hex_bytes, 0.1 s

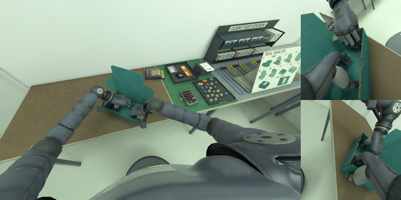R -82 595 283, 0 100 0, -94 0 35, 18, tips 15 33 123, 21 66 125, 5 66 124, -13 66 121, -27 65 109. L -181 607 360, 0 100 1, -99 0 -15, 64, tips 16 -8 124, 21 -89 125, 4 -84 125, -13 -89 121, -28 -91 109. Base. Head -15 54. Camera 1426, 0 81 59, 100 0 0

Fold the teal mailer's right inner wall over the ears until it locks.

8117FF7F07F38137D9FFF8028307F27FD7D57F28027CE7F18007EB8008017D280080080080080080080051080080080080281480B8017F380D800800800800800800800800800800800
